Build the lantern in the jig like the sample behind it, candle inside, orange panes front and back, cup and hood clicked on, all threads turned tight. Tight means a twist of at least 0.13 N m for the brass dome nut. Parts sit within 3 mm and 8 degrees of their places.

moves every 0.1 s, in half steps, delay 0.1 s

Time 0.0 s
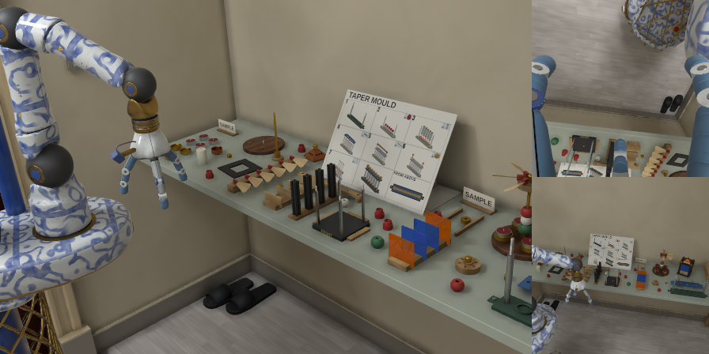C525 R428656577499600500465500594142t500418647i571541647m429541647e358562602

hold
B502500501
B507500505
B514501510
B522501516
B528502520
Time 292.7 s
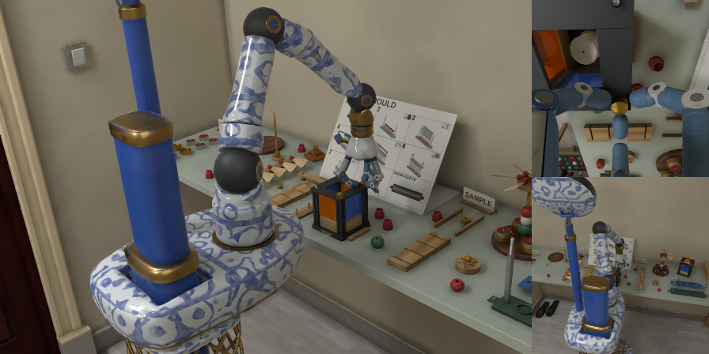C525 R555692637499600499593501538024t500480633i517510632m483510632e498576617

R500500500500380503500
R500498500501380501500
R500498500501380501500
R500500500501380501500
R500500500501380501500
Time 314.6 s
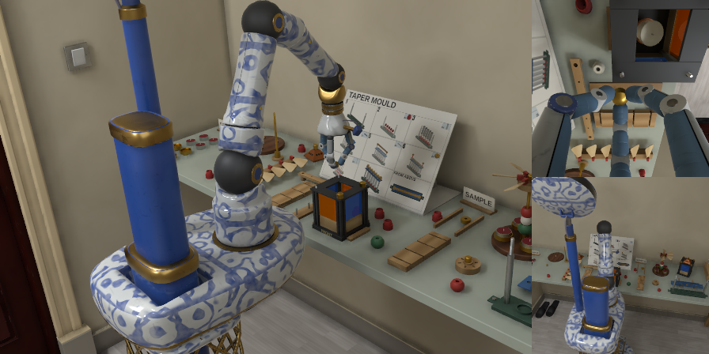C525 R539682655500600500404499472012t500484647i513508647m489506646e498570606

R509500489500480500500
R502500496500494500500t500510495i489491493m509494494
Rt500508496i491492495m507495496
hold
R500500500500498500500
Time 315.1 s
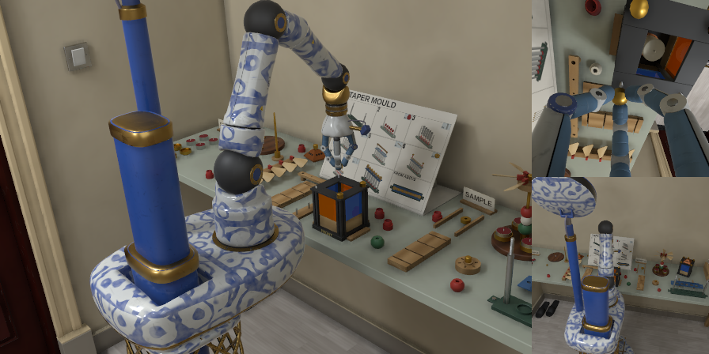C525 R540682654500600500407500463013t500484647i513507647m489506646e498570605

R500506500500488500500i490493494
R500514500500476500500e501502510
R499518499499472499500
R499516499499474499500
R499510499500484500500
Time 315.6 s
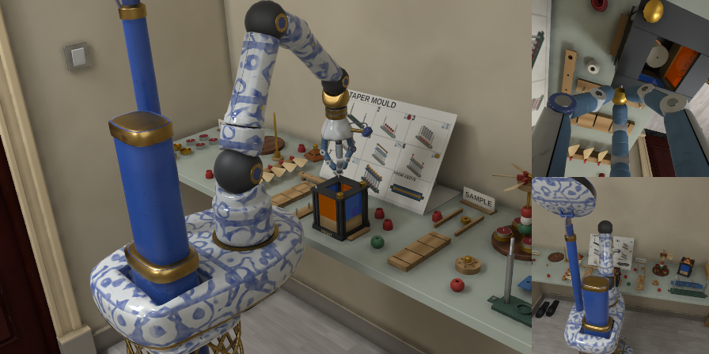C525 R540685653500600499416500446013t500484647i513507647m489506646e499571606

hold
R500500500
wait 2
R500504500
R500508500
R500510500
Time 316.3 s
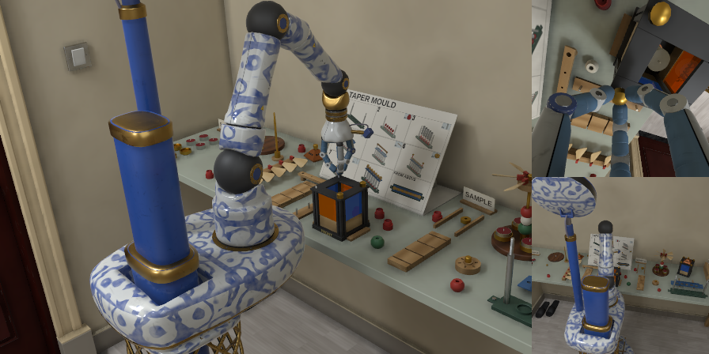C525 R540686653500600500417500444013t500484647i513507647m489506646e500571607

R500508500
hold
Rt501510495
Rt501511495i489492494m509494495
Rt501512494i487491492m510493494
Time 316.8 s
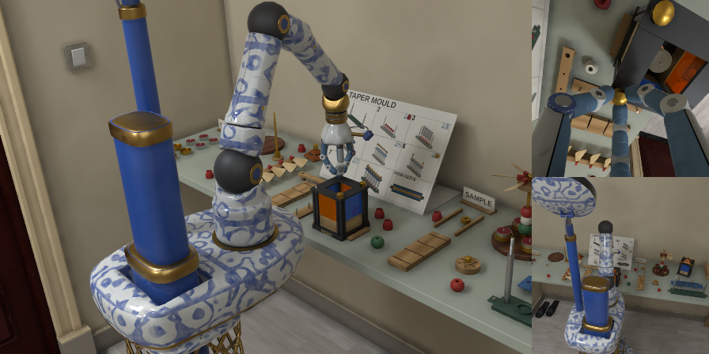C525 R540687653500600500417500444013t500484646i513507647m489506646e500571607

R500502500500508500500t501512494i487490492m511493494
R500500500500548500500t501512494
R500500500500592500500t501512494
R500500500500614500500t501512495
R500500500500620500500
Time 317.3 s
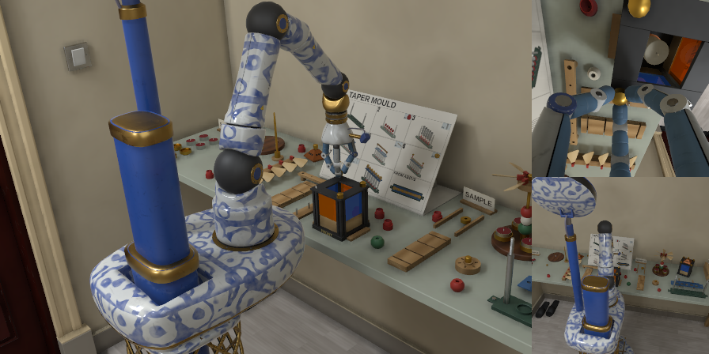C525 R540688653500600500401500486012t500484646i513507647m489506646e498572609

R500500500500620500500
R500500500500620500500e478504517
R500502500500620500500
R499502501500618500500
R500500500501620499500
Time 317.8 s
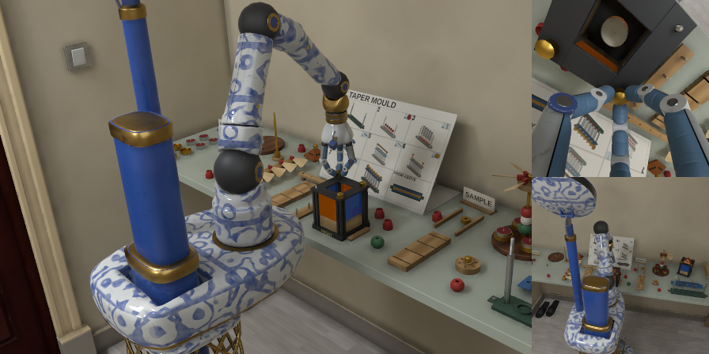C525 R540688653500600500442500582012t500484647i513507646m489506646e493572613

R501500501501620499500e478506520
R501502501501620501500
R501502501501620501500
R500500497500618500500
R500498497500620500500e470510524
